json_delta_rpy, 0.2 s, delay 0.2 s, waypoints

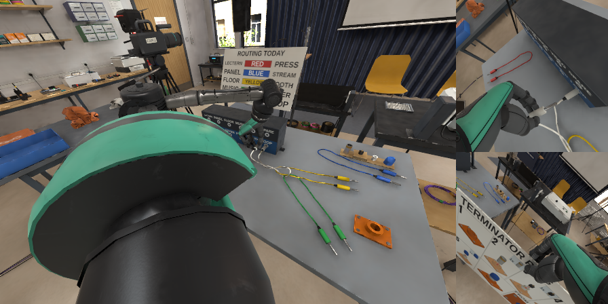R 582 -330 372, -6 0 -100, 71 70 -4, 0, tips 16 40 125, 21 53 126, 5 51 123, -12 48 122, -27 48 108. L 317 497 115, 18 -20 -96, 54 -80 27, 9, tips 14 -34 124, 23 -58 126, 6 -60 125, -10 -43 56, -22 -42 51. Base. Head 69 37. Camera 72 81 480, 23 74 -63, 93 -36 -9

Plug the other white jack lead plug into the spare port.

{"right": {"position": {"x": -0.6, "y": -0.2, "z": 1.1}, "rotation": {"roll": -0.2, "pitch": 0.2, "yaw": 0.1}, "thumb": {"thumb_x": 0.8, "thumb_y": 33.7, "thumb_z": -17.1}, "index": {"index_x": -2.3, "index_y": -24.2, "index_z": -11.9}, "middle": {"middle_x": 0.1, "middle_y": -7.2, "middle_z": -4.0}, "ring": {"ring_x": 0.7, "ring_y": -3.5, "ring_z": -1.8}, "little": {"little_x": -0.5, "little_y": 1.1, "little_z": 1.4}}, "left": {"position": {"x": 1.2, "y": 0.9, "z": -7.9}, "rotation": {"roll": 0.6, "pitch": 0.6, "yaw": 0.0}, "grip": 0.00, "thumb": {"thumb_x": 4.0, "thumb_y": -20.0, "thumb_z": -7.0}, "index": {"index_x": -1.2, "index_y": 11.0, "index_z": -4.4}, "middle": {"middle_x": -1.0, "middle_y": 10.0, "middle_z": -4.0}, "ring": {"ring_x": -0.2, "ring_y": 0.2, "ring_z": -0.2}, "little": {"little_x": 0.4, "little_y": 0.0, "little_z": -0.1}}, "base": {"forward": 0.0, "left": -0.1, "turn_left": 0.0}, "head": {"pan": -0.1, "tilt": 0.0}}
